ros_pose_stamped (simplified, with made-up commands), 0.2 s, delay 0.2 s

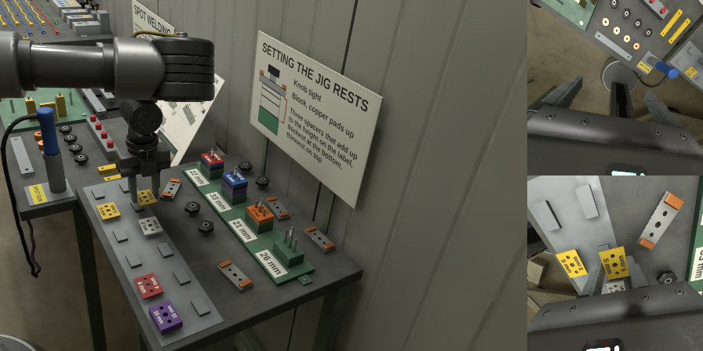R 441 -296 44, 0 0 -100, 93 -38 0, 39. L 353 160 349, 0 0 -100, 0 -100 0, 110. Base. Camera -126 -1008 683, 70 48 -53, 61 -79 10
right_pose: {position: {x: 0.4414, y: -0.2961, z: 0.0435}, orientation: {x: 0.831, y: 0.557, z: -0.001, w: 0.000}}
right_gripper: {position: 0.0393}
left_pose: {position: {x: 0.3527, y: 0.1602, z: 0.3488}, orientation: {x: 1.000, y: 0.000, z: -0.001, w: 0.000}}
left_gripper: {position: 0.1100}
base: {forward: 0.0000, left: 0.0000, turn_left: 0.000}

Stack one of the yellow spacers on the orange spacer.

right_pose: {position: {x: 0.4836, y: -0.3736, z: 0.0792}, orientation: {x: 0.827, y: 0.563, z: -0.001, w: 0.000}}
right_gripper: {position: 0.0275}
left_pose: {position: {x: 0.3522, y: 0.1600, z: 0.3491}, orientation: {x: 1.000, y: 0.000, z: 0.000, w: 0.000}}
